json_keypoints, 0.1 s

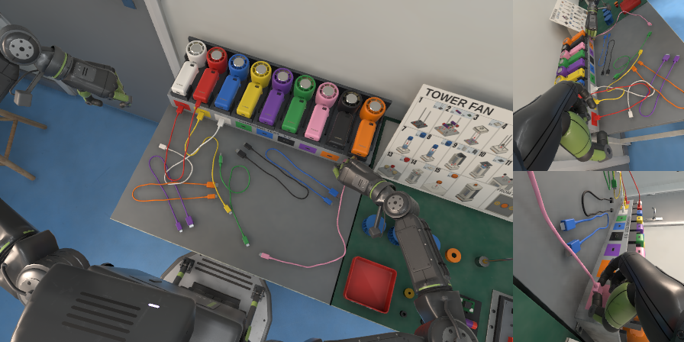R 560 -285 30, 68 6 -73, -4 100 4, 5, tips 17 33 106, 18 60 108, 7 46 63, -10 43 56, -22 42 51. L 431 336 222, 0 -1 -100, -28 96 -1, 26, tips 16 -19 106, 16 -75 107, 6 -44 74, -10 -40 66, -21 -39 59. Base. Camera 167 -133 951, 30 10 -95, 35 -94 1
{"right": {"points": [479.0, -291.7, 118.0, 561.0, -297.5, 29.7, 560.0, -272.3, 30.7], "thumb": [17.1, 32.8, 106.4], "index": [18.0, 60.5, 107.7], "middle": [6.5, 45.5, 62.6], "ring": [-9.9, 42.7, 55.8], "little": [-21.9, 41.7, 51.0]}, "left": {"points": [430.2, 336.6, 342.1, 424.3, 357.7, 221.9, 436.9, 313.8, 222.3], "thumb": [16.1, -18.8, 106.4], "index": [16.3, -75.1, 107.4], "middle": [6.3, -43.9, 73.8], "ring": [-10.2, -40.0, 65.7], "little": [-21.2, -39.4, 59.5]}, "base": [0.0, 0.0, 0.000]}

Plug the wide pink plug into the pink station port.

{"right": {"points": [481.1, -288.3, 118.0, 563.5, -295.5, 30.5, 562.8, -275.5, 30.4], "thumb": [18.1, 50.7, 96.5], "index": [22.0, 44.4, 97.8], "middle": [6.5, 45.6, 62.6], "ring": [-10.0, 42.8, 55.5], "little": [-21.4, 41.2, 51.7]}, "left": {"points": [430.5, 337.0, 342.0, 424.5, 358.0, 221.8, 437.1, 314.0, 222.2], "thumb": [16.5, -18.8, 106.4], "index": [16.3, -75.1, 107.3], "middle": [6.3, -43.8, 73.6], "ring": [-10.3, -39.9, 65.4], "little": [-21.5, -39.4, 58.8]}, "base": [-0.1, 0.0, 0.000]}
